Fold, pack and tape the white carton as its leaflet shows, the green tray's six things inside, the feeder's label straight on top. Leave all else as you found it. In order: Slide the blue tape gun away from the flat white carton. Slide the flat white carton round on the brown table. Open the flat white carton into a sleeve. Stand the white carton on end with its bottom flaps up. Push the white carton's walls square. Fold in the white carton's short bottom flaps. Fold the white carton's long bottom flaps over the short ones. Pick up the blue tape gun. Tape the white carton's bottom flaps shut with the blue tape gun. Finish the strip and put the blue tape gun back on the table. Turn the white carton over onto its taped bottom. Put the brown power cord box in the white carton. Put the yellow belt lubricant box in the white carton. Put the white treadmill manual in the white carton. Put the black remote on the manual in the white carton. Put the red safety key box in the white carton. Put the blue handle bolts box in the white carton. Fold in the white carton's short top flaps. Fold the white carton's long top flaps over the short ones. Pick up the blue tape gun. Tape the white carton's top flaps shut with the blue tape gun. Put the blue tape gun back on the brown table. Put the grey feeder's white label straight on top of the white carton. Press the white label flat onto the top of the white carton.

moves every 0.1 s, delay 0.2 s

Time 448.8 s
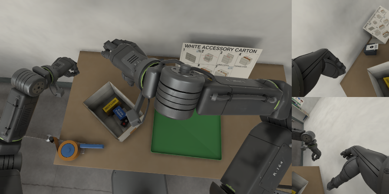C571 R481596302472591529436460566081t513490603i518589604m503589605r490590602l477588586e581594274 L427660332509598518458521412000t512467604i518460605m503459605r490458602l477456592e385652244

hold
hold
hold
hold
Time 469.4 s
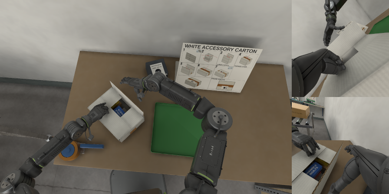C571 R479717331471591469428500569081t512469589i518610590m504610591r490611588l474605570e567668282 L446737310533588535439548437000t510457603i520461602m502453607r490458602l476425592e372694224

R474518471503500497500 Lt504478484i498513494m502515493l501501500
R472520470505500496500 L501505497t506472476i497517491m502518491l501502500
R473526471507500494500 Lt505474479i497515492
R476533474507499493500t501500500i503497502 Lt506476481i500516491m501517491
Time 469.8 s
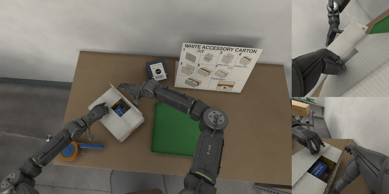C571 R472725324472592471429500570081t512469589i515612588m504610591r490611588l474605570e564670283 L446737310533588535439548437000t512453600i518463602m504454607r490458602l477426592e372694224

R480538479507499492500t502500500i503496503 Li500516491
R486538485506499493500t502500500i503495503 Lt507477481
R492532491505500495500i501495503 Li499516490
R496524495 Lt505483488i500513492m501514493l500497499
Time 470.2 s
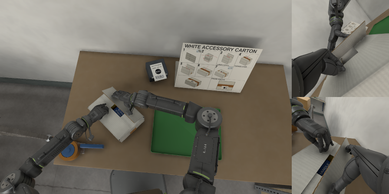C571 R466732317478595477428500570081t513469589i518612588m503611590r490611588l474605570e560672284 L446737310533588534439548437000t511452599i517464602m503455607r490458602l477430593e372693224

Ri499500500 Lt503490494i501508494m501511494l500496499
Rt499500500i499502499m500498502 Lt501498500i501504496m500509496
Rm500498503 Lt500505504i502498498m499506497l500496499
Rm500497503 Lt500511506i503494501m501504499l500497499
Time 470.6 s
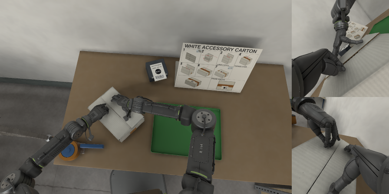C571 R464740315481597483428498570081t514469589i519608591m503612589r490612587l474605570e557677283 L446737310533588534439548437000t512452599i517464602m504455606r490458602l477429593e372693224

Li501493502
Rm500496504
R500502500m500495504r499498501 L498502499
R501496501497499499500t499500501 L497497497t498510504i501498501
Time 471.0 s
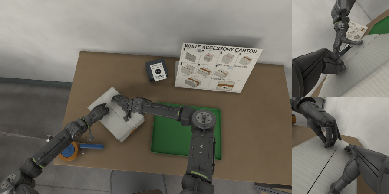C571 R464740315480597483429498570081t513468588i518610590m503613589r490612587l474605570e557677283 L446737310533588535439548437000t512454601i519461601m502455606r490458602l477426592e372694224

R504486504496499500500 L493486493
R508472507495500502500m499495503e508480504 L489472487500499500500i502498501m501505498
R513460511494500503500 L485459482501499499500t497512503i502497501m501504498
R518451515493500504500m498496502r501501500 L482451477m501503498
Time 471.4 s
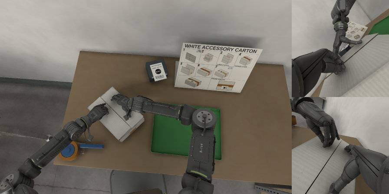C571 R464738316480596481428498569081t512468589i518610590m505611591r489610588l474605570e558676283 L445735309533588534438547437000t512454603i520460601m502456607r490458602l477426592e371693223

R519451517494500505500m499499501 L483451477
R516458515495500504500m500502499 L485459480
R512471511496500503500m501503498 L490471486t497507502i501498501m501503498
R507483506m501503498 L494483491t496507502i502498501
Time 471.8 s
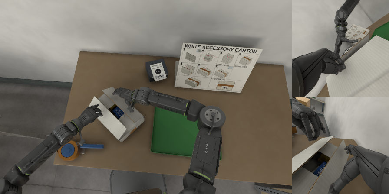C571 R469724321476594475428500570081t512468589i518610590m503607593r490611588l474605570e563669284 L440721303533587535439548437000t512456603i520460601m503457606r490458602l477426592e365687217

hold
Lm500503499
Rt499500500
hold
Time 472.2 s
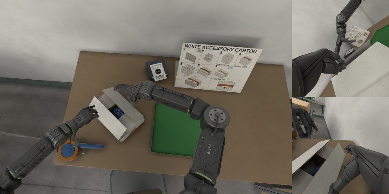C571 R471719323474593473428500570081t512468589i518610590m504611591r490611588l474605570e565666283 L437716300534587535439548437000t512456603i521460602m504457606r490458602l477426592e361682214

Rt501500500 Lt496507502
hold
Lt496507502
R501499499t500500499
Lm500502499
Lt496510502i501497501m500501499
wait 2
Lt497505501i500501500
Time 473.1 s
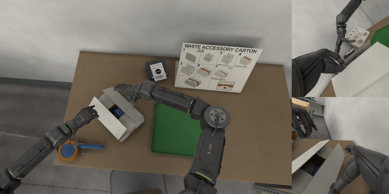C571 R472718323474593473428500570081t513469589i518610590m504611591r490611588l474605570e565666283 L437715300534587535439549437000t512457603i522459602m503458606r490458602l477426592e361681214

R501498499 L501498499
R501493499e499493501 L501493499e500493502
R501486499e499485501 L501486499i499501500e500485502
R501478498e499477501 L501478499e500477502
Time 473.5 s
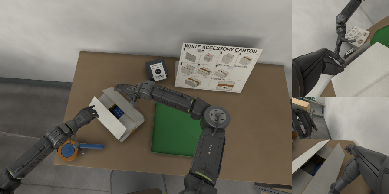C571 R472718323474593473428500570081t513469589i518610590m504611591r490611588l474605570e565666283 L437715300534587535439549437000t512459603i523458603m503458606r490458602l477426592e361681214

R501470498e500472501 L501470499m499500500e500472502
R500466498e500470501 L501466499e500470502
R500466499e499470501 L501466499e500470501
R500468499e499471500 L501468499t498505501e500470501
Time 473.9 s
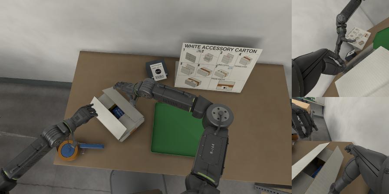C571 R472711323474593473428500570081t513469589i518610590m504611591r490611588l474605570e566660283 L437708300534587535439549437000t511459603i522458603m502458606r490458602l477426592e361675214

R500468499e499470500 L500468499i499501500e500470501
R501469499e499471500 L501469499i499501499e500471501
R501470499e499471500 L501470499e500472501
R501472499e499473500 L501472498i499501499e501473501
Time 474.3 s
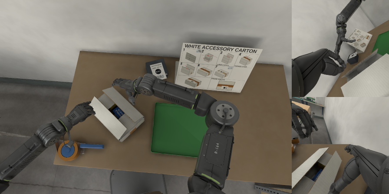C571 R472701323474593473428500570081t513469589i518610590m504611591r490611588l474605570e566650283 L437698300534587535439548437000t511460603i522458603m502459606r490458602l477426592e361666214

R501471499e499472500 L501471499e501472501
R500470499e499471500 L501470499i499501500e500471501
R500471499e499471500 L500471499e500471501
R500475499e498473500 L500474499e501473501
